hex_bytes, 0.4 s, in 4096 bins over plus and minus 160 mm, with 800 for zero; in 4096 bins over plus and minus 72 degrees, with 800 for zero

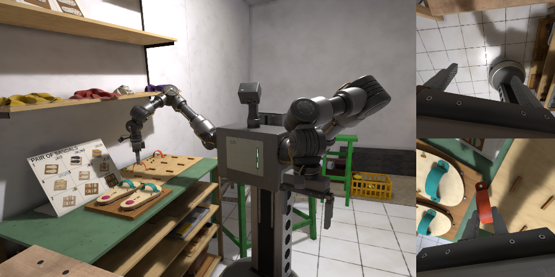R -420 431 1413, 0 100 1, -26 -1 97, 25. L 247 377 648, 0 100 0, -72 0 69, 110. Base. Camera 568, -1 22 98, 100 5 0

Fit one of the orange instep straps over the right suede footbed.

78B2F87688018049DDFFF800800800800800800000800800800
